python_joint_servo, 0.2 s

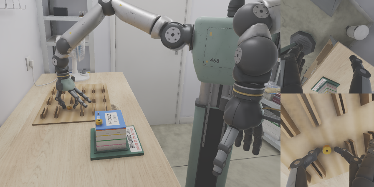R joints 14 116 -69 88 -39 33 -20, 187 -730 29, -2 10 -100, -19 98 10, 36, tips 0 -27 145, 23 103 129, 0 26 146, -23 97 134. L joints 118 1 -120 75 -68 34 -48, 592 0 177, 1 -1 -100, 86 -51 2, 126, tips 0 73 145, 23 -71 147, 0 -71 147, -23 -71 147. Torso joints 774. Base. Camera 1077 -91 485, -90 -27 -34, -29 96 3
right.servo_j([0.238, 2.031, -1.204, 1.528, -0.686, 0.569, -0.354])
right.gripper.move(0.036)
right.move_thumb(0.000, -0.027, 0.145)
right.move_index(0.023, 0.103, 0.129)
right.move_middle(0.000, 0.026, 0.146)
right.move_ring(-0.023, 0.097, 0.134)
left.servo_j([2.064, 0.024, -2.095, 1.305, -1.189, 0.593, -0.837])
left.gripper.move(0.126)
left.move_thumb(0.000, 0.073, 0.145)
left.move_index(0.023, -0.071, 0.147)
left.move_middle(0.000, -0.071, 0.147)
left.move_ring(-0.023, -0.071, 0.147)
torso.move(0.774)
base.move(0.000, 0.000, 0.000)

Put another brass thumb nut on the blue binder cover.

right.servo_j([0.237, 2.029, -1.202, 1.527, -0.687, 0.570, -0.355])
right.gripper.move(0.029)
right.move_thumb(0.000, -0.024, 0.145)
right.move_index(0.023, 0.103, 0.128)
right.move_middle(0.000, 0.018, 0.146)
right.move_ring(-0.023, 0.102, 0.129)
left.move_middle(0.000, -0.070, 0.147)
